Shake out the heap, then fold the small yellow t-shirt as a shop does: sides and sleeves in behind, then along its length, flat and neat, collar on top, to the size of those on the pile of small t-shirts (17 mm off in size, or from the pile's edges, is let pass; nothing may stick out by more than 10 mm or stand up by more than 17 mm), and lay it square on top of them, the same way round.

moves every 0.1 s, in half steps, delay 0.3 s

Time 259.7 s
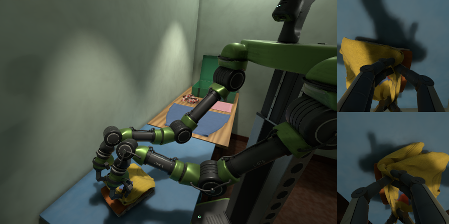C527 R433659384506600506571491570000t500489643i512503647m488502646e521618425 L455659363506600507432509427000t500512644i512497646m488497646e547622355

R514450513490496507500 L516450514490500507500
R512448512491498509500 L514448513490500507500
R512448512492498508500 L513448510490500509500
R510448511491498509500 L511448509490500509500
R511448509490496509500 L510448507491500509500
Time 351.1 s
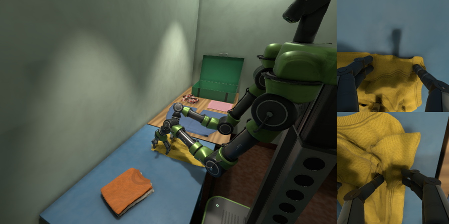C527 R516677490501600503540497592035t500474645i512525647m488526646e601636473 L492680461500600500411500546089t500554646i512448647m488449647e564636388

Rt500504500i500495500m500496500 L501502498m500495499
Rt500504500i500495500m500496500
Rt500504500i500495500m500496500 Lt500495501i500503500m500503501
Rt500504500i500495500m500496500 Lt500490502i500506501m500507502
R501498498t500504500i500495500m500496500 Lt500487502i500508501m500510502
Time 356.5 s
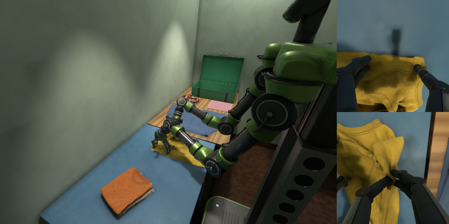C527 R517667492493600503540500592000t500492645i512504647m488504646e603637474 L492680460500600500411500546094t500555645i512445647m488443646e564636388

R503494495501498518500
R503494495501498518500
R501494496501500518500
R503494495501498518500
R503494495501498518500
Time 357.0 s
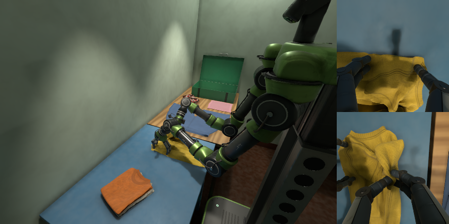C527 R517666491479598503538505592000t500492645i512504647m488504646e610639472 L492680460500600500411500546094t500555645i512445647m488443646e564636388

R503494497501498518500
R501496498
R501498498500500506500
hold
hold
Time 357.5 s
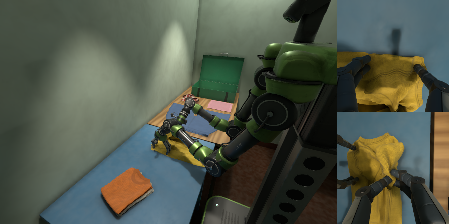C527 R517664490466594503535510593000t500492645i512504647m488504646e616641469 L492680460500600500411500546094t500555645i512445647m488443646e564636388

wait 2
R499500494496498501500
R497500488492496502500
R494500485488494503500
R494498485486494503500
R496498484487494505500
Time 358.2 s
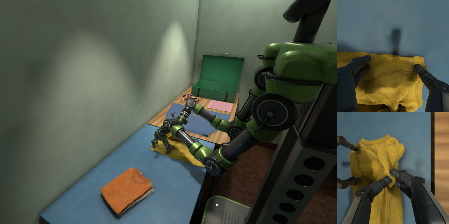C527 R517664490463593502535512593000t500492645i512504647m488504646e617642469 L492680460500600500411500546094t500555645i512445647m488443646e564636388

R496500484487494505500
R496500484487494505500
R496500484486494503500
R496500484488494503500
R496502484488496501500
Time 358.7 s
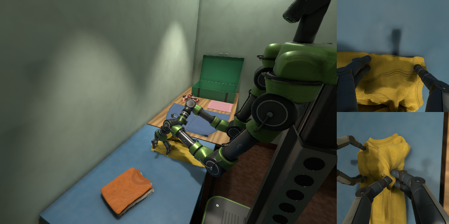C527 R515664487461592493531520593000t500492645i512504647m488504646e617641470 L492680460500600500411500546094t500555645i512445647m488443646e564636388

R497504486490496501500
R495504487490496501500
R495504487490496502500
R496506484488496503500
R497508486488496503500
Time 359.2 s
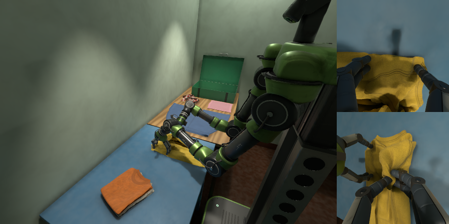C527 R514665483459590482527530592000t500492645i512504647m488504646e616641470 L492680460500600500411500546094t500555645i512445647m488443646e564636388

R497508486488496503500
R497510486490494501500
R497510488490496501500
R499508490
R501502496496498501500
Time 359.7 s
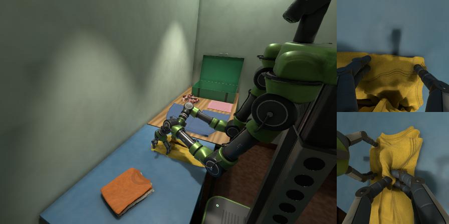C527 R513666480459587473523539589000t500492645i512504647m488504646e615641471 L492680460500600500411500546094t500555645i512445647m488443646e564636388

R501500498
hold
hold
hold
L500498498502500500500
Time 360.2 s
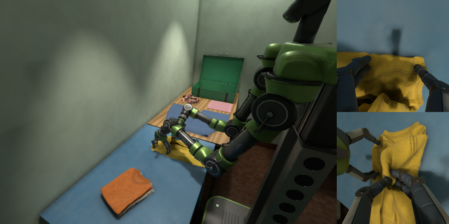C527 R513668479459585468521543588000t500492645i512504647m488504646e614641471 L492680460500600500411500546094t500555645i512445647m488443646e564636388

L500496498t500501500i500499500m500501500
L500494498t500504500i500497500m500499500
L502494500500502500500t500506500i500495500m500497500
R501498498
hold
hold
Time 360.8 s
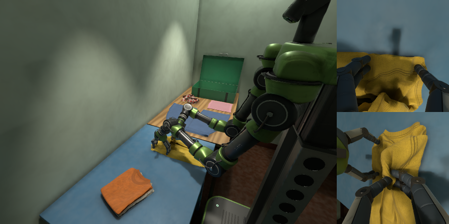C527 R512668479459585468520543588000t500492645i512504647m488504646e614641471 L492680460500600500411500546097t500557646i512444647m488443646e564636388

L502500500m500499500
L502500501500498502500
hold
L502498501500496500500
L503498503500496500500
L503498505500496500500
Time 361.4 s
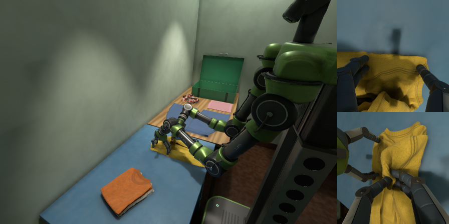C527 R512668479459585468520543588000t500492645i512504647m488504646e614641471 L492680461500600500411500546104t500561646i512441647m488440647e564636388

L505500505500496500500
L505498505500496500500
L506498507502496500500
L506498507500496500500
L506500509500496500500
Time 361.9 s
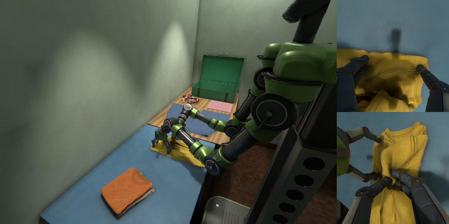C527 R512668479459585468520543588000t500492645i512504647m488504646e614641471 L493680462500600500410500543104t500561645i512441647m488440647e564636389

L506500509500496500500
L506498509500496500500
L508498508500496500500
L509498510500496500500
hold
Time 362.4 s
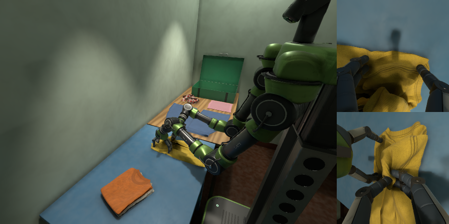C527 R512668479459585468520543588000t500492645i512504647m488504646e614641471 L494680464500600500409500541104t500561645i512441647m488440647e564636390

hold
hold
hold
hold
hold
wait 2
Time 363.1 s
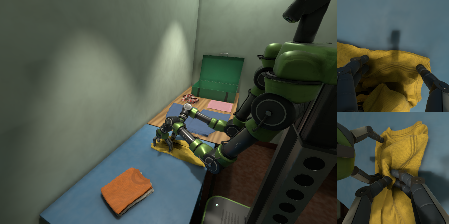C527 R512668479459585468520543588000t500492645i512504647m488504646e614641471 L495680465500600500408500539104t500561645i512441647m488440647e564635391

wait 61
R501502498498500500500 L500494498
R501504498496500501500 L500488498
R502506500496500499500 L500482498
R502506500494500500500 L501480498
R502506500 L501480498
R501506498494498501500 L501480498500498502500
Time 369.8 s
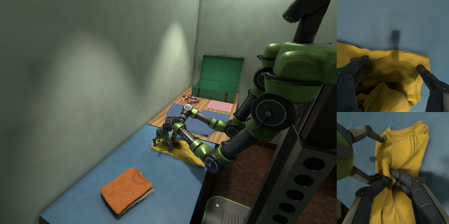C527 R512668478459585467520544587000t500492645i512504647m488504646e614641471 L494679465500600500408500539104t500561645i512441647m488440647e564635391

R501506498494498501500 L501480496
R502506500494498500500 L501480496
R500508500495500497500 L500480494500502500500
R500508500495500495500 L500478492
R500508500497500495500 L499478486500504500500
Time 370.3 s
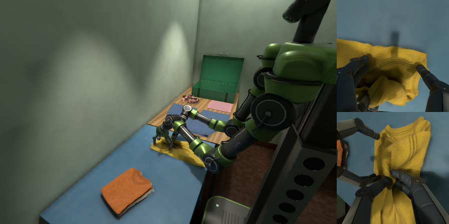C527 R513670478459583463520548586000t500492645i512504647m488504646e614640472 L494675465500600500408499538104t500561645i512441647m488440647e564635391

R502506501497500495500 L499478482
R502506501497500495500 L498478478500504500500
R503508503494500493500 L500478475
R501510504494500493500 L499478471500504500500
R501510504496500493500 L500478469
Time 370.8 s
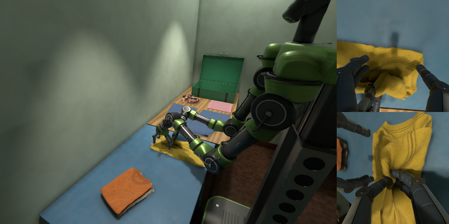C527 R513672479462583460521550584000t500492645i512504647m488504646e613640473 L494670463499600500408499540104t500561645i512441647m488440647e564635391

R501510504497500495500 L500478467500504500500
R503508503497500495500 L500478467
R503504503 L500484475
hold
R502500500
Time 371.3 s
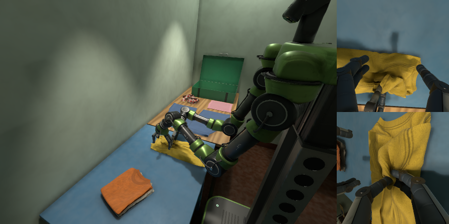C527 R513674480466584457524552582000t500492645i512504647m488504646e611639474 L494666457499600500409499542104t500561645i512441647m488440647e564636387

hold
hold
R501498496t500523486i500480489m500483491
R499496494t500507494i500496495m500498496
R498496492t500488500i500515499m500516500
R498494492500498500500t500481501i500520500m500522501
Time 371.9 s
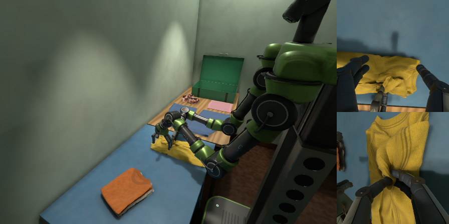C527 R513675480467583456525553581000t500492645i512504647m488504646e610639475 L494664454500600500410499543104t500561645i512441647m488440647e565637386

R498494492t500478502i500523500m500523501
R498494492t500488501i500513500m500512501
R498496492502500500500t500496500i500505500m500504500
R499494494t500501500
R500494494503500497500
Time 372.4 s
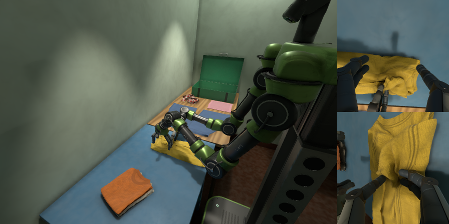C527 R512674479468584455524553582034t500473645i512524646m488525646e610639475 L494664454500600500410500543104t500561645i512441647m488440647e565637386

R500494494505500497500
R500494494505500497500
R499492494505500497500
R500490498507502496500
R500486502511502493500
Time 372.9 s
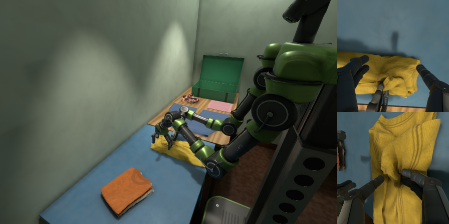C527 R512674478469585458525550583037t500473645i512526646m488527646e609639474 L494664454500600500410500543104t500561645i512441647m488440647e565637386

R501482506513502493500
R502478508513502493500
R502478510512502491500
R502478510512502491500
R502480510512502491500
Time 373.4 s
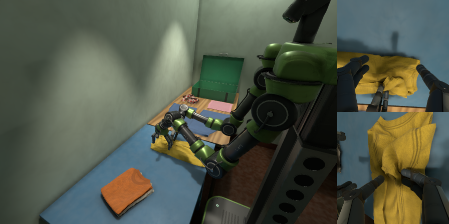C527 R512671478472589464528543586037t500473645i512526646m488527646e609639474 L494664454500600500410500543104t500561645i512441647m488440647e565637386

R504480509513502493500
R505480511512502491500
R505482511512502491500
R505482511512502491500
R505484511513502493500
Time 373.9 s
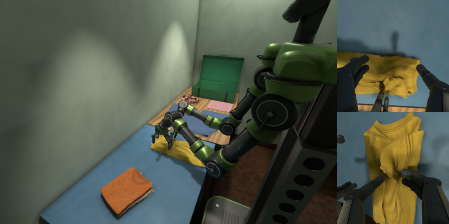C527 R512667481478594473532533589037t500473645i512526646m488527646e606638474 L494664454500600500410500543104t500561645i512441647m488440647e565637386

R504488507
hold
hold
hold
hold
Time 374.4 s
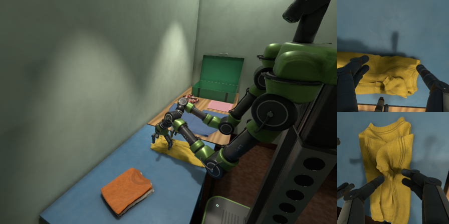C527 R513664484483597481535524591037t500473645i512526646m488527646e604637475 L494664454500600500410500543104t500561645i512441647m488440647e565637386

R510496498503500497500t500495500i500505500m500504500 L502498500500498500500t500496500i500503500m500504500
R520494497505500495500t500487500i500513500m500513500 L502496501500496500500t500488500i500511500m500512500
R526492497507500494500t500479500i500521500m500520500 L503494505500494500500t500488500i500511500m500512500
R528492497507502494500t500475500i500525500m500525500 L506494507500494500500t500488500i500511500m500512500
R530494495507502494500t500473500i500526500m500526500 L506496509500494500500t500488500i500511500m500512500
R530496495507502494500t500475500i500527500m500528500 L508496508500494500500t500488500i500511500m500512500
R530496495507500494500t500482500i500516501m500516501 L506496509500494500500t500488500i500512500m500512500
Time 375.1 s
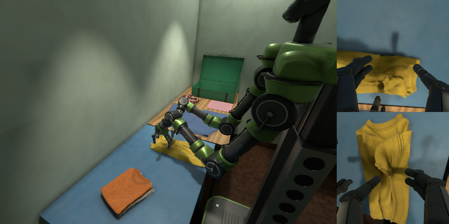C527 R516663484485597483535521591059t500461646i512537647m488537647e605638474 L494663455500600500409500541086t500552646i512449647m488450647e564637387

R531496492507500494500t500489499i500511499m500511499 L506496509500494500500t500497500i500502500m500502500
R532496490505500495500 L507498511500494500500t500488498i500510499m500510499
R532498490505502495500 L509498512500492500500t500499500i500501500m500501500
R532498490507502494500 L512500514500490500500t500488498i500510499m500510499
R534500487507500494500 L513500517500488500500t500502501i500501500m500500501
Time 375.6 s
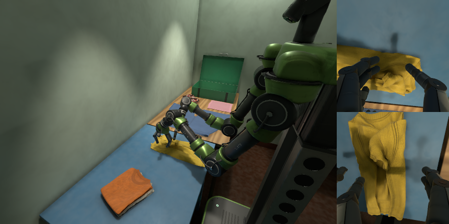C527 R522662483490599488537515592126t500427646i512571647m488571647e609639472 L495663457500600500407500536055t500536646i512463647m488465647e564636388

R536500487505500495500 L513500519500488500500m500499500
R537500484505500495500 L514500523500488500500t500505501
R539502484505502495500 L517502527500488500500
R539502484505502495500 L518502529500486500500
R539502484505502497500 L518504529500486500500
